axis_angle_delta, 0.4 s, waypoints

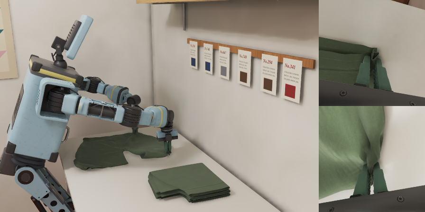R 616 -169 797, 4 0 -100, 99 -14 4, 7. L 546 234 795, -1 1 -100, 100 1 -1, 9. Base. Camera -83 -1976 1589, 33 91 -26, 94 -35 -3

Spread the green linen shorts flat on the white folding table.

right position: 0.0 -0.1 -0.2; rotation: -0.29 0.59 0.75 0.5; gripper: 0.4
left position: 0.1 0.1 -0.3; rotation: 0.00 -0.99 -0.16 0.6; gripper: 0.7
base: 0.1 0.0 0.0
